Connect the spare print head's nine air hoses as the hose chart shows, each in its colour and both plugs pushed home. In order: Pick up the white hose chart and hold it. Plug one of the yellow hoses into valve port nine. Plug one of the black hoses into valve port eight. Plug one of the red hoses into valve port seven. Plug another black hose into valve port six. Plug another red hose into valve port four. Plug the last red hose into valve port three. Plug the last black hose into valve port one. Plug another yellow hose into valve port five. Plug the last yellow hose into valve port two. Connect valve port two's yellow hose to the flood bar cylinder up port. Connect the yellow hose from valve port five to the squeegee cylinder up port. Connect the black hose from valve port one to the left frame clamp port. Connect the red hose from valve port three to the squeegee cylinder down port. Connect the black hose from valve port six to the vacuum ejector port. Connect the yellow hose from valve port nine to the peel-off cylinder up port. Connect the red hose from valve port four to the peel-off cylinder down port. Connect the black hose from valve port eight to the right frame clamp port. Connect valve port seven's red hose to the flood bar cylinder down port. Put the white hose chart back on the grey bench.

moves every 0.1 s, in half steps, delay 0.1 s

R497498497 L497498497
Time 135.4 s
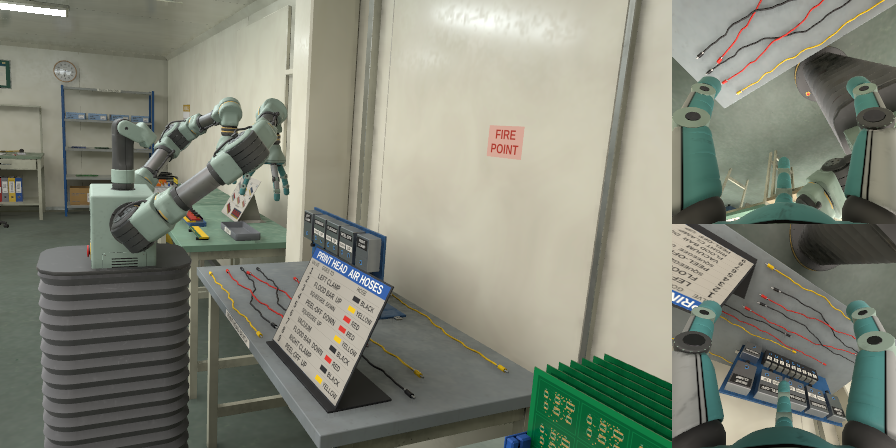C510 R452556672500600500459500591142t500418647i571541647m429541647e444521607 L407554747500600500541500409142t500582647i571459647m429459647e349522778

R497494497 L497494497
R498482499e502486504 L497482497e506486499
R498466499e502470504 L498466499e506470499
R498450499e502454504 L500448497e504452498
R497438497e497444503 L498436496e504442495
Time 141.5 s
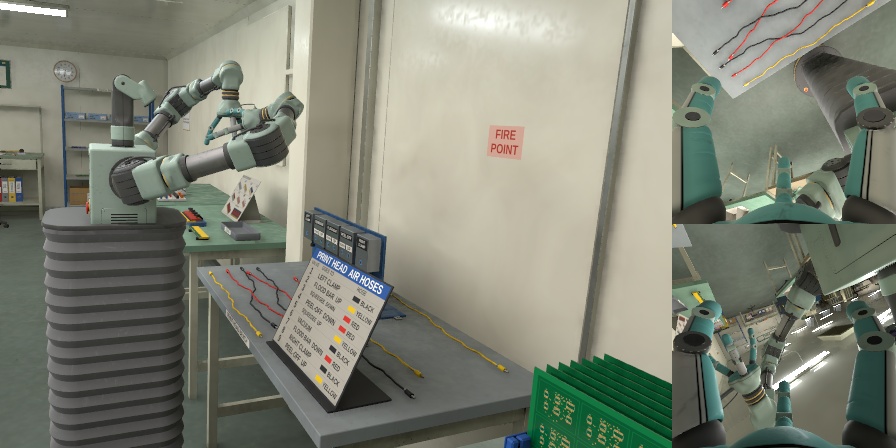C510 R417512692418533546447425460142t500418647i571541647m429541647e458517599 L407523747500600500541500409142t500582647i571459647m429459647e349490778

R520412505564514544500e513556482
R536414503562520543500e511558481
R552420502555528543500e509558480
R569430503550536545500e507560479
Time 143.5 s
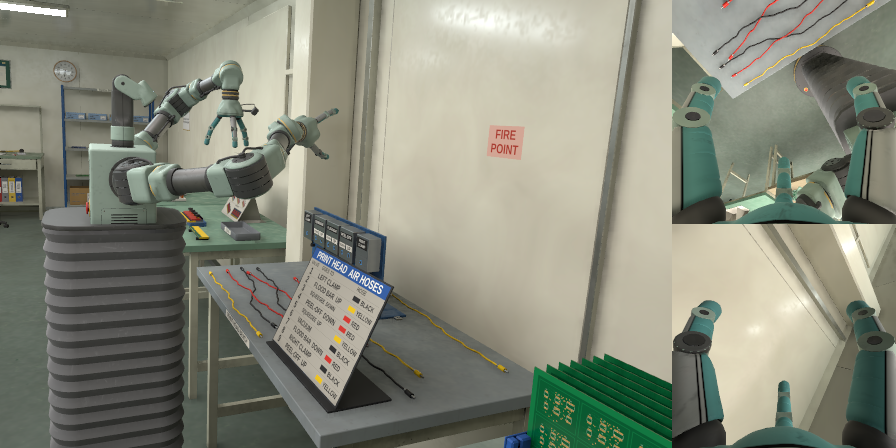C510 R488510687537503593469406515142t500418647i571541647m429541647e452532567 L407523747500600500541500409142t500582647i571459647m429459647e349490778

R507608416445522525500e481496469
R494604412443516525500e481496469
R484600409444512523500e481500469
R475594405444508521500e481498474
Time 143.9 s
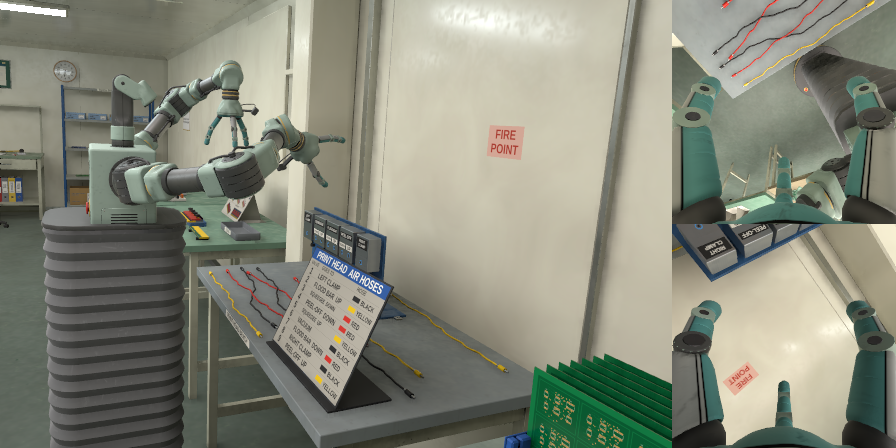C510 R491530672546537580488413548142t500418647i571541647m429541647e448532561 L407523747500600500541500409142t500582647i571459647m429459647e349490778

R468588405446504522500e481500474
R462578404449500521500e482500477
R457570406450498519500e482500477
R454562407451494517500e483498479
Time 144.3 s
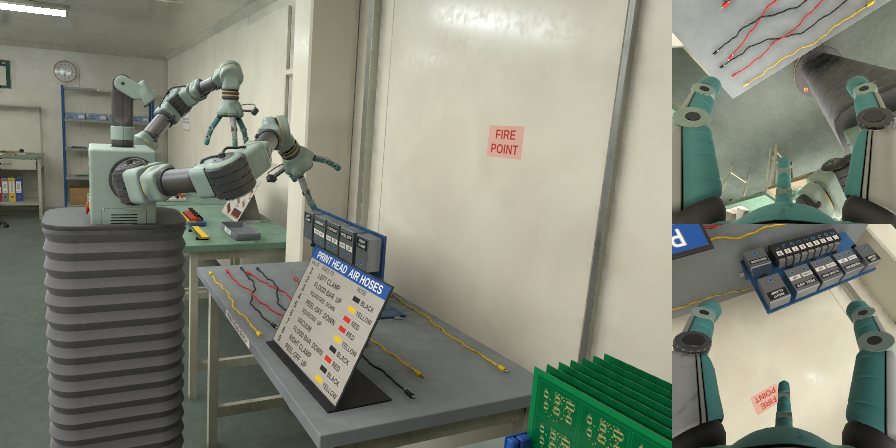C510 R487547655542566562500431573142t500418647i571541647m429541647e444532555 L407523747500600500541500409142t500582647i571459647m429459647e349490778

R452554408453492516500e484500482
R452546412456490515500e486502483
R453540415458488514500e486504483
R455534420461486513500e489506486
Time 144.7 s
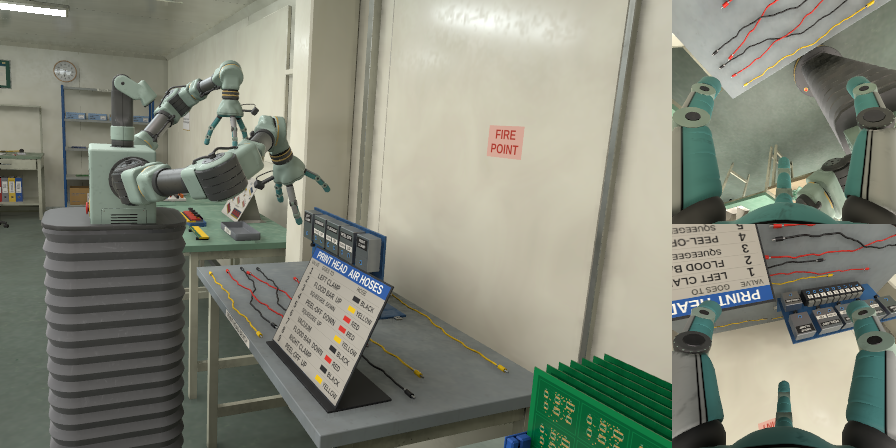C510 R479558639533584543502454589142t500418647i571541647m429541647e440532550 L407523747500600500541500409142t500582647i571459647m429459647e349490778

R457528426466486513500
R461522432468486512500
R463516435471486511500
R465512441473484507500
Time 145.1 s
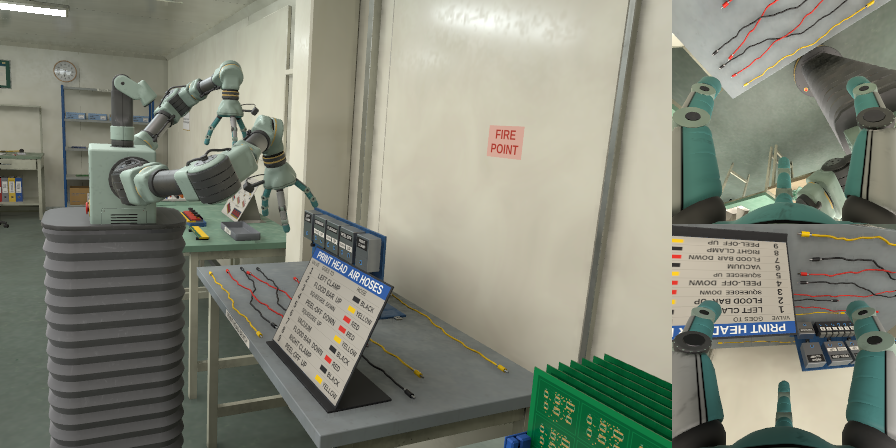C510 R471564625523594527497473596142t500418647i571541647m429541647e437533547 L407523747500600500541500409142t500582647i571459647m429459647e349490778

R470510445475484506500
R472508450477484507500
R476506456480486506500e496508494
R478504461482488505500
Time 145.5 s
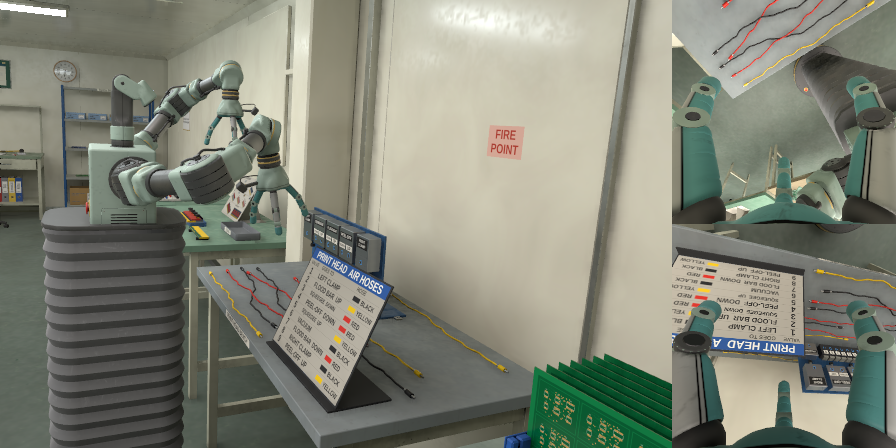C510 R466566614517598514488488599142t500418647i571541647m429541647e434533544 L407523747500600500541500409142t500582647i571459647m429459647e349490778

R482504468485490504500
R484502473488490503500
R486500478490492502500
R488500483492492503500
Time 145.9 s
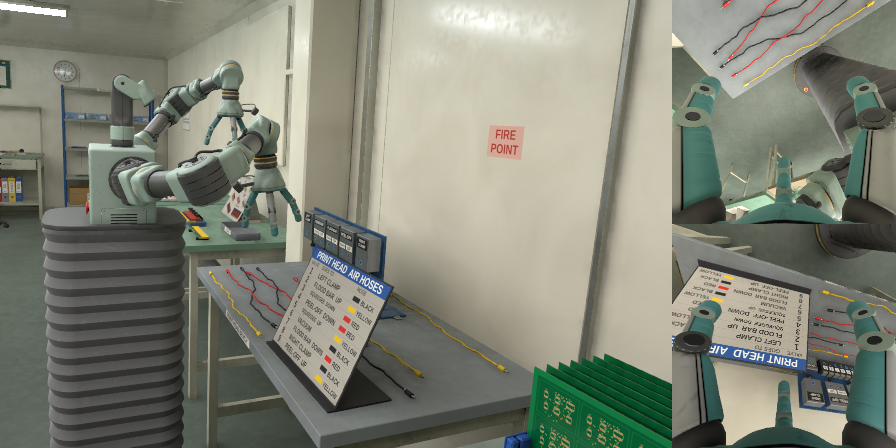C510 R463568608513599506482497598142t500418647i571541647m429541647e433534543 L407523747500600500541500409142t500582647i571459647m429459647e349490778

R491498487
hold
hold
hold
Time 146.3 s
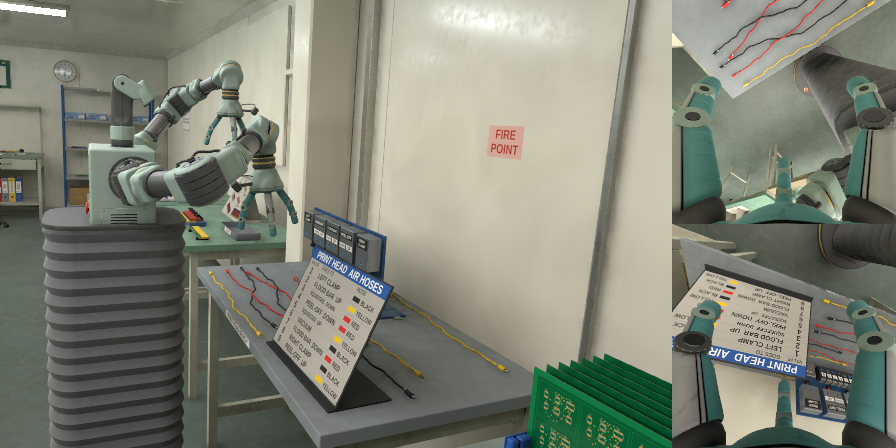C510 R462568605512599503478500598142t500418647i571541647m429541647e432534542 L407523747500600500541500409142t500582647i571459647m429459647e350490778

hold
R497498501
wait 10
L497502503500496500500
L498508505500490500500
L496518509500482500500
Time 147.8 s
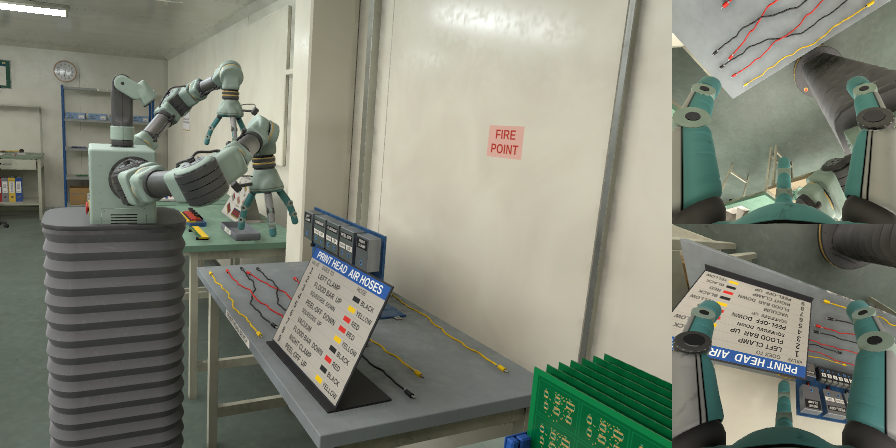C510 R462568605512599503478500598142t500418647i571541647m429541647e432534542 L407523747500600500541500409142t500582647i571459647m429459647e349490778

L496528514500474500500
L496538518499466502500
L495546522499458502500
L491552525499450502500
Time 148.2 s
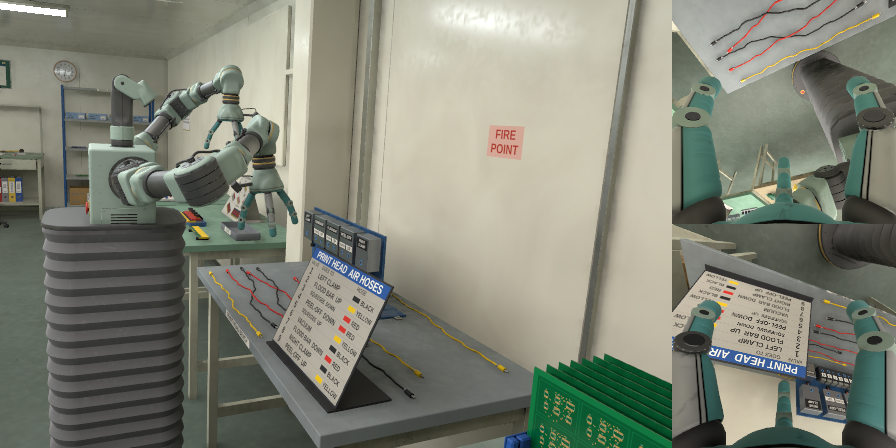C510 R462568605512599503478500598142t500418647i571541647m429541647e432534542 L407527749499600500554500416142t500582647i571459647m429459647e350494781

L490558526500442500500
L488564527500438500500
L486570527500434500500
L484570526502430501500
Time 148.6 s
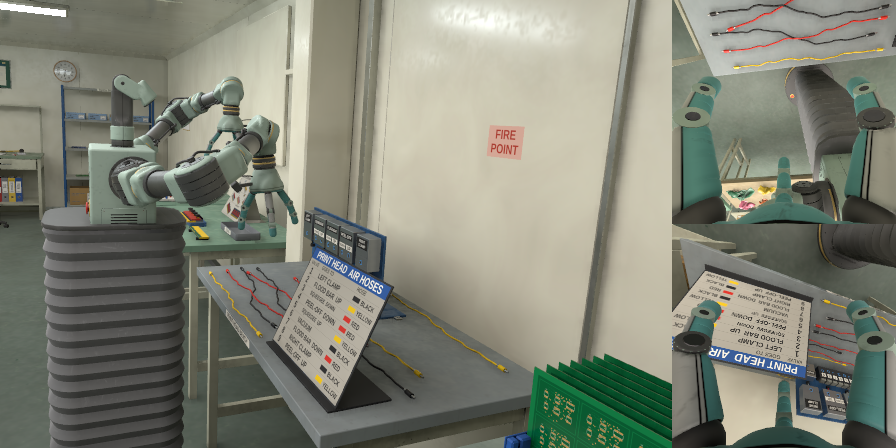C510 R462568605512599503478500598142t500418647i571541647m429541647e432534542 L406537753499600499578501437142t500582647i571459647m429459647e348502786

L481570527502428501500e490564533
L479570523500428500500
L478568521500430500500
L477564518501432498500
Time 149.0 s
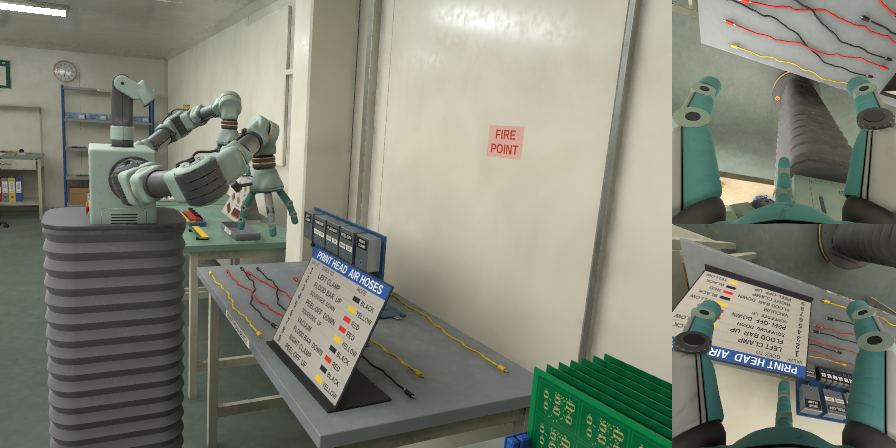C510 R462568605512599503478500598142t500418647i571541647m429541647e432534542 L403550758499600499597501474142t500582647i571459647m429459647e346512792

L475558517503436499500
L476552515501440498500
L479546512500446500500
L481538509500454500500
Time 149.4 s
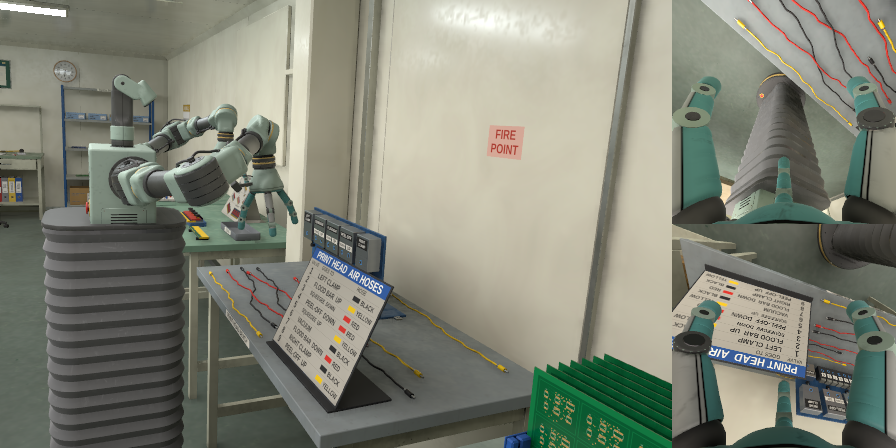C510 R462568605512599503478500598142t500418647i571541647m429541647e432534542 L400561761499600500599501513142t500582647i571459647m429459647e342521796

L483530508500462500500
L487522505501472498500
L490514502501482498500
hold
